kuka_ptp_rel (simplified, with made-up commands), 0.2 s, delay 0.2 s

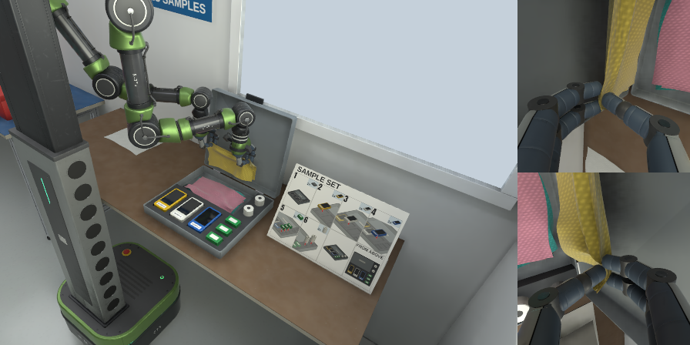R joints 37 -6 106 -5 -107 -38, 412 -429 186, 53 0 -85, 85 0 53, 0, tips 0 -6 142, 12 6 144, -12 9 145. L joints -59 24 68 7 -96 59, 413 -237 186, 53 0 -85, -85 0 -53, 0, tips 0 6 142, 12 -10 145, -12 -8 144. Torso joints 823. Base. Camera -579 -1056 982, 70 40 -59, 55 -83 9

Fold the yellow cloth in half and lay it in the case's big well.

R: PTP_REL {A1 -0.66, A2 0.76, A3 -2.93, A4 -1.37, A5 0.07, A6 0.48}
L: PTP_REL {A1 0.64, A2 1.13, A3 -3.95, A4 2.00, A5 1.28, A6 -0.97}
